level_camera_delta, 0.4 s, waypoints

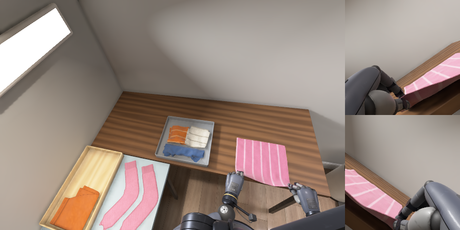R 449 928 233, -4 74 68, 5 -67 74, 0, tips 15 40 125, 17 50 125, 7 45 63, -10 43 56, -22 42 51. L 226 930 291, 34 74 58, -30 67 -68, 0, tips 15 -49 124, 15 -62 125, 6 -46 65, -10 -42 57, -22 -42 51. Base. Camera 972, -11 78 61, 99 14 0

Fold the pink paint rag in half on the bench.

R500498500500500500500t504535482i507468481m500500500r500500500l501499501 L500498502500500500500t504470485i506529486m500500498r499500500l501501501 B500500500
